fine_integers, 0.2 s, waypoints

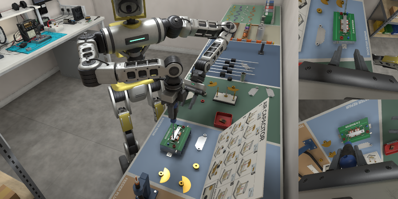R 466 12 211, 0 0 -100, -61 79 0, 33. L 345 143 112, 36 -61 -71, -86 -52 1, 34. Base. Camera 1045 -276 772, -76 25 -60, 37 93 -7
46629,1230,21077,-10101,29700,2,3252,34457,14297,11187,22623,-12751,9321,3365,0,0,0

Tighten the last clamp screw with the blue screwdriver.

46676,1124,20880,-1938,31382,62,2283,34509,14306,11210,22622,-12751,9324,3366,0,2,2
